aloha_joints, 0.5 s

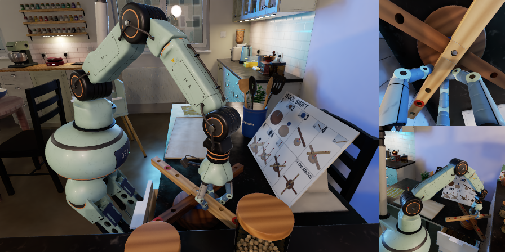R joints 30 45 85 1 46 -81, 454 -292 69, -9 -1 -100, 64 77 -6, 18, tips 0 -26 145, 7 11 142, -7 11 142. Torso joints 275. Base. Camera 461 -783 527, -12 91 -40, 99 12 -3
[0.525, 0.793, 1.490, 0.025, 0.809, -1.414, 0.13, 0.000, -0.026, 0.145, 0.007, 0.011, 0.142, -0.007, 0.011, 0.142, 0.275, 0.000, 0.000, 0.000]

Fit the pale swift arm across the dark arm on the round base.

[0.523, 0.800, 1.487, 0.023, 0.802, -1.413, 0.03, 0.000, 0.008, 0.127, -0.015, -0.008, 0.120, 0.014, -0.009, 0.120, 0.275, 0.000, 0.000, 0.000]
